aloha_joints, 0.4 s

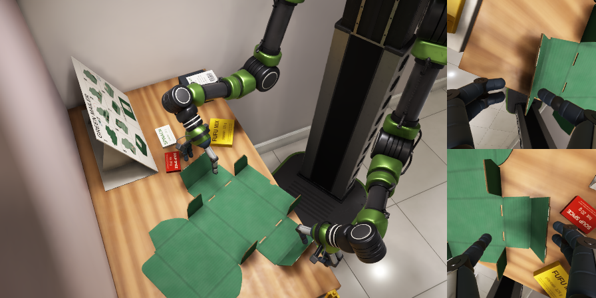R joints 12 10 99 52 -108 91, 535 -211 104, 11 16 -98, 4 -99 -15, 101, tips 0 -59 146, 12 59 147, -12 59 147. L joints 15 13 87 52 -108 89, 534 232 63, 0 -19 -98, 1 -98 19, 47, tips 0 32 129, 12 -31 131, -12 -32 131. Torso joints 658. Base. Camera 1060 364 1158, -46 -41 -79, -66 75 -1
[0.268, 0.234, 1.522, 0.912, -1.887, 1.554, 0.37, 0.000, 0.032, 0.129, 0.012, -0.031, 0.131, -0.012, -0.032, 0.131, 0.216, 0.180, 1.723, 0.908, -1.888, 1.584, 0.80, 0.000, -0.059, 0.146, 0.012, 0.059, 0.147, -0.012, 0.059, 0.147, 0.658, 0.000, 0.000, 0.000]

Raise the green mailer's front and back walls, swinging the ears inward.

[0.267, 0.235, 1.520, 0.912, -1.887, 1.554, 0.37, 0.000, 0.033, 0.129, 0.012, -0.031, 0.131, -0.012, -0.032, 0.131, -0.005, 0.047, 1.811, 0.730, -1.575, 1.496, 1.00, 0.000, -0.075, 0.145, 0.012, 0.074, 0.146, -0.012, 0.074, 0.146, 0.658, 0.000, 0.000, 0.000]
